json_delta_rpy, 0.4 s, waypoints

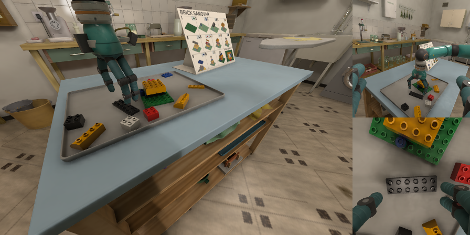R 483 -169 838, 0 -2 -100, -100 -9 0, 83, tips 0 -51 146, 12 50 147, -12 50 147. L 377 175 1136, 46 -89 -7, -89 -46 4, 126, tips 0 75 145, 12 -74 147, -12 -74 147. Base. Head -46 38. Camera 163 -62 981, 55 -57 -61, -72 -70 0

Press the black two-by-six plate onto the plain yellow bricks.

{"right": {"position": {"x": -2.3, "y": -1.0, "z": -26.7}, "rotation": {"roll": 0.5, "pitch": -0.2, "yaw": 0.5}, "thumb": {"thumb_x": 0.0, "thumb_y": 0.1, "thumb_z": 0.1}, "index": {"index_x": 0.0, "index_y": -0.1, "index_z": 0.1}, "middle": {"middle_x": 0.0, "middle_y": -0.2, "middle_z": 0.1}}, "left": {"position": {"x": 0.4, "y": 0.1, "z": 0.1}, "rotation": {"roll": 0.1, "pitch": 0.1, "yaw": -0.3}}}
